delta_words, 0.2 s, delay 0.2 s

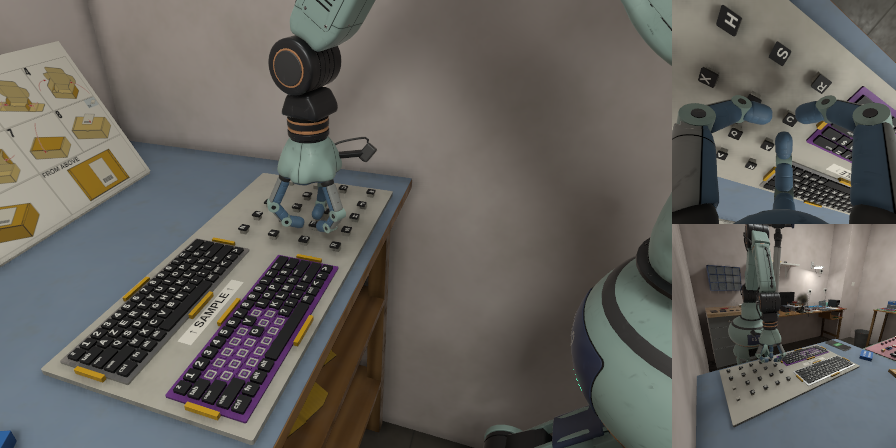R -46 398 653, -1 100 0, -30 -1 -95, 26, tips 0 -21 133, 18 10 133, -18 10 133. Base. Camera 435, -1 52 85, 100 2 0

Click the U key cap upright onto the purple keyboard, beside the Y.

R right 36 away 117 cw 2 close 1t500500500i499500500m500500500
